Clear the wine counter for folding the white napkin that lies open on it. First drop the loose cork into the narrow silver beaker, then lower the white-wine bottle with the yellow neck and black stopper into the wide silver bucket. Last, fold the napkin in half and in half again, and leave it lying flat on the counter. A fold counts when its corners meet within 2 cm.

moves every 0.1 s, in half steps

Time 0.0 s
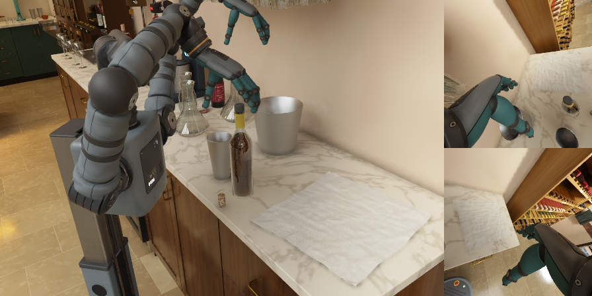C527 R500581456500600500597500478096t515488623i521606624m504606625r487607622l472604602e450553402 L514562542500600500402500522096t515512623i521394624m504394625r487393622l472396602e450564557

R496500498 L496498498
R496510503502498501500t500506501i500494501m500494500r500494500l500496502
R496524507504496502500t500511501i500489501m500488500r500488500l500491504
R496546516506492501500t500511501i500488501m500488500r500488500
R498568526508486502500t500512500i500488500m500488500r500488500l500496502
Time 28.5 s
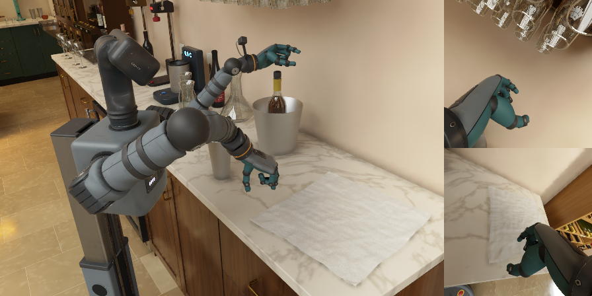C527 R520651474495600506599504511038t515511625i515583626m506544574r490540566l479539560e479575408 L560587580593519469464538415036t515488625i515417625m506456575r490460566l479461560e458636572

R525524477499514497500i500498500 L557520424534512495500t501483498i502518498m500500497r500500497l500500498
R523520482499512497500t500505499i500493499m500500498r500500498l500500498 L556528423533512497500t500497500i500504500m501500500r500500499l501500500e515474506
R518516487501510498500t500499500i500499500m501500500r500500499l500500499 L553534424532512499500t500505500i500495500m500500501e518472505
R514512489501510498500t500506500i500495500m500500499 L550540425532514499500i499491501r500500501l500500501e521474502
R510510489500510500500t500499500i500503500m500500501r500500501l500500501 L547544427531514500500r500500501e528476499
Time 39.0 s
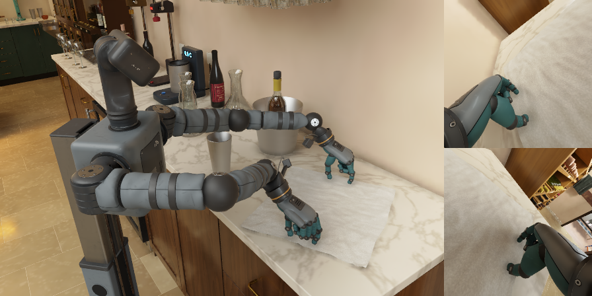C527 R546681456502600502585500447035t515512624i515580625m506544574r490540566l478539560e491612412 L591681529504600506415500552034t514487624i515419625m506456574r490460566l478461560e504626540

hold
Rt500505500i500495500 Lt501495500i501505500
Rt500505500i500495500 L494508499i501505500
Li500505500
Rt500504500i500495500 Lt501500500i500505500
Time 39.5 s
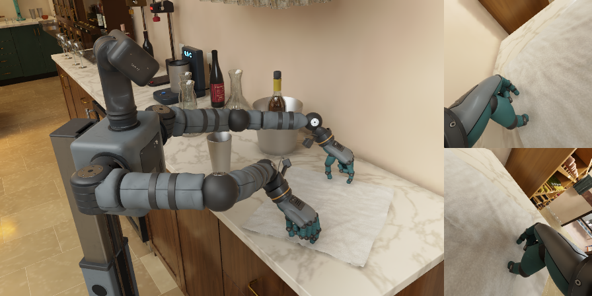C527 R546681456502600502585500447029t515515624i515575625m506544574r490540566l478539560e491612412 L591681529505600506415501552032t514486624i515422626m506456574r490460566l478461560e504626539

Rt500505500 Li500506500
Ri500495500
R495504497t500505500 Li501506500
Ri500495500 L493508501t501499500i501507500
Rt500505500i500495500
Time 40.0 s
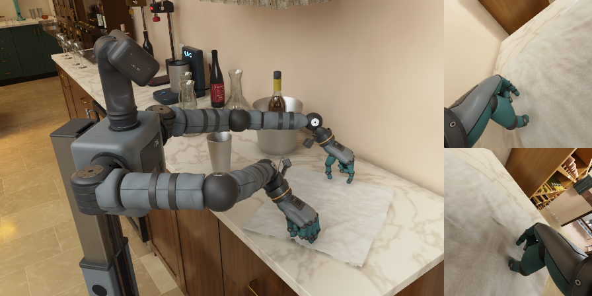C527 R546681455502600502585500447023t515519624i515571625m506544574r490540566l478539560e491612412 L592681529505600506415501552033t515488624i515424626m506457574r490460566l478461560e504626539

R496506498i500495500 Li500507499
Rt500505500i500495500 Li500508499
Rt500505500i500494500 L490510502
Rt501505500i501494500 Li500505500
Rt501505500i501493500 Li500505500
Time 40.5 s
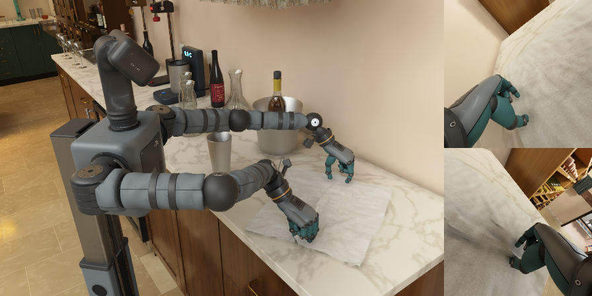C527 R546681455502600502585499447015t515525625i515565626m506544574r490540566l478539560e491612412 L592681529505600506415501552029t515487624i515429626m506457574r490460566l478461560e504626539

Rt500505500i501493500 Li500506500
Rt500505500i501493500 Li501507500
Rt500505500i501492499 Li501508499
Rt500505500i501491499 Li501509499
Rt500505500i501492499
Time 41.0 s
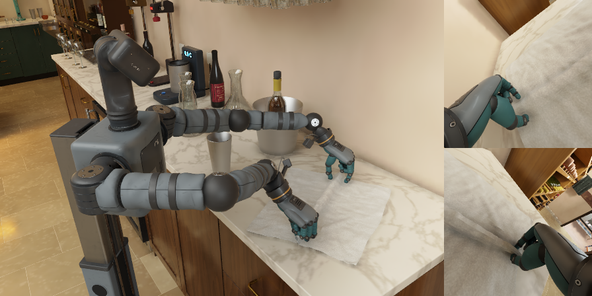C527 R546681455502600502585499447002t515533625i516555626m506544574r490540566l478539560e491612412 L592681529505600506415502552026t515487624i515435626m506457574r490460566l478461560e504626539

Rt500505500i501494499 L490510502i501507499
Rt500505500i501495499 Li501507499
Rt500506500i500496499 Li501507500
Rt500506499i500497499
R496508495500500500500t500504499i500498500 Li501507499
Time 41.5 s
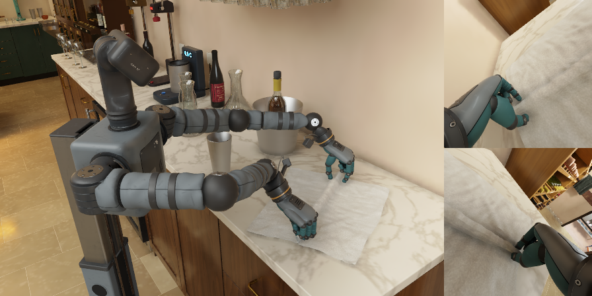C527 R546681456502600502585500447000t514536625i517551625m506544574r490540566l478539560e491612412 L592681529505600506415502552024t515487624i515439626m506456574r490460566l478461560e504626539

Rt502518494i503484494m500500498r500500499l501500498 Li501509499
Rt504530487i506472486m500500497r500500497 L490510502
R497506496t505539481i507465479m500500497l501500497 Li502509499
Rm500500497r500500497 Li502509498
Rm500500497r500500497l501500497 Li502509498
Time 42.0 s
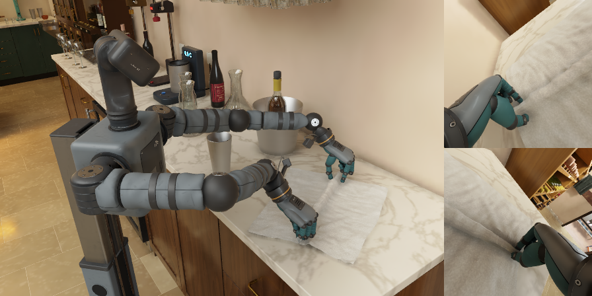C527 R546681456502600502585500447000t515537625i517550625m506544570r490540562l479539556e491612411 L592681529505600506415502552020t515487624i517447626m506456574r490460566l478461560e504626539

Ri507465479m500500497r500500497 Lt500489499i501511496r500500499
R497508496m500500497r500500497l500500498 L490510502t501475496i503521491m500500497r500500497l501500498
Rm500500497r500501497l500500498 Lt503464490i506528483
Ri507465478m500500497l500500498 Lt503466489i505524484m500500497r500500497l501500497
R496508498m500500497r500501498l500501498 Lt503468489i505523484m500500497r500500497
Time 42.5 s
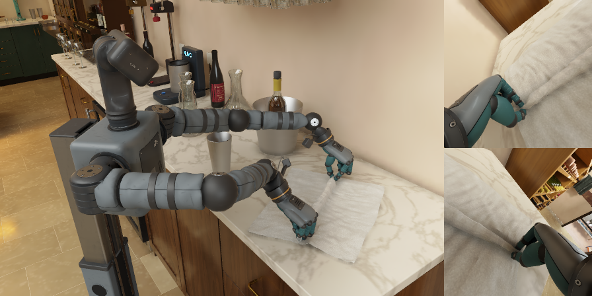C527 R546681456502600502585500447000t515538625i517550625m506544565r490540558l479539553e491612411 L591681529504600507415500552000t515474623i519462621m506456571r490460563l479461557e505626539

L497506496m500500497r500500497l501500497
R497508496m500501498r500501499l500501499 Lt504467488m501500497r500500497
Rl500501499 Lt504466487m501500497r500500497l500500498
Rr499501499 Lm500500497r500499497l500500498
R497504496r499501499l500501499 L496502498t504465487m500500497l500499498
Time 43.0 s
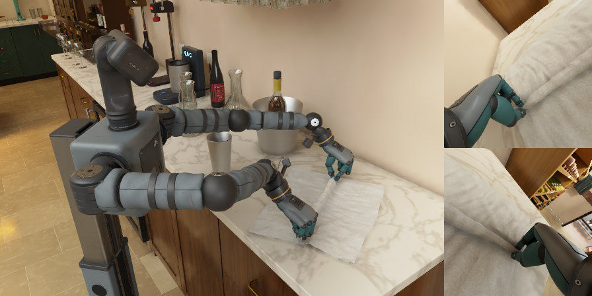C527 R546681456502600503585500447000t515538625i517550625m506545563r490542556l478541551e491612411 L591681529504600507415500552000t514473623i519461621m506456566r490460558l479461553e505626539

R497492496r500501499 L496488498t505465487m500500497l500499498
R497476496r500501499 L497474496m500499498r499499499
R495464497 L497460496t506466486l500499499
R492466498500498500500 L492462498m500499499r500499499
R494480499 L492476498r500499499l500499499
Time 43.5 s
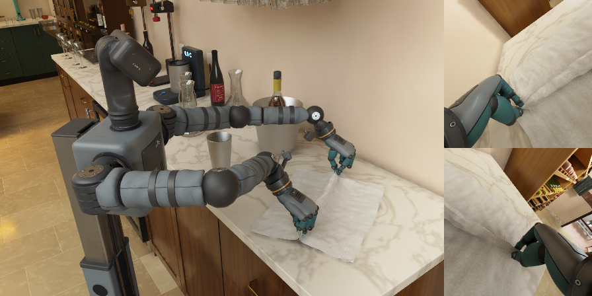C527 R546674456501600502585500448000t515538625i517550625m506545563r490543555l478542551e491608410 L592674529504600507415500552000t510469623i519461621m507455563r490458557l478459551e504623541

Lr500499499
Lr500498499
hold
L493498496
hold
